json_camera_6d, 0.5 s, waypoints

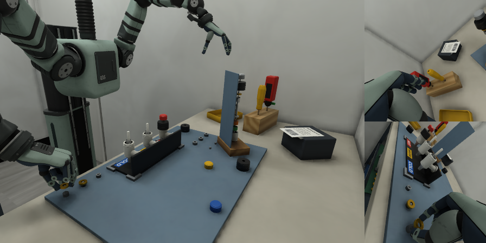R -270 143 492, 7 92 37, 94 -18 27, 7, tips 13 25 104, 13 53 105, 6 37 56, -8 34 50. L 138 -285 884, -3 94 35, -96 -12 25, 81, tips 13 10 103, 18 -89 104, 3 -89 105, -11 -90 102. Base. Camera 352, 2 -94 -34
{"right": {"position": [-0.270, 0.143, 0.492], "rotation": [-0.321, -0.335, 0.886, 0.945, -0.180, 0.274], "gripper": 0.007, "thumb": [0.013, 0.025, 0.104], "index": [0.013, 0.053, 0.105], "middle": [0.006, 0.037, 0.056], "ring": [-0.008, 0.034, 0.050]}, "left": {"position": [0.138, -0.285, 0.884], "rotation": [-0.273, 0.326, -0.905, -0.962, -0.117, 0.247], "gripper": 0.081, "thumb": [0.013, 0.010, 0.103], "index": [0.018, -0.089, 0.104], "middle": [0.003, -0.089, 0.105], "ring": [-0.011, -0.090, 0.102]}, "base": [0.000, 0.000, 0.000]}

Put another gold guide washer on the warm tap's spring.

{"right": {"position": [-0.226, 0.054, 0.514], "rotation": [-0.112, -0.351, 0.930, 0.992, -0.100, 0.081], "gripper": 0.000, "thumb": [0.013, 0.031, 0.102], "index": [0.013, 0.047, 0.103], "middle": [0.006, 0.037, 0.055], "ring": [-0.008, 0.035, 0.049]}, "left": {"position": [0.138, -0.286, 0.885], "rotation": [-0.273, 0.324, -0.906, -0.962, -0.117, 0.248], "gripper": 0.081, "thumb": [0.013, 0.010, 0.103], "index": [0.018, -0.089, 0.104], "middle": [0.003, -0.089, 0.105], "ring": [-0.011, -0.090, 0.102]}, "base": [0.000, 0.000, 0.000]}
